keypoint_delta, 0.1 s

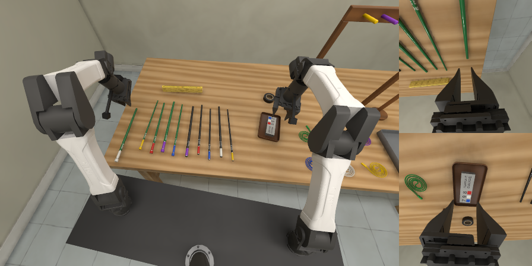R 356 578 447, 5 99 16, -95 -1 33, 52. L -344 585 525, 4 91 40, -100 0 9, 24. Camera 1492, 0 85 53, 100 0 0

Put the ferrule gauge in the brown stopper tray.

R500498499500499499500500499 L500500500500500500500500500
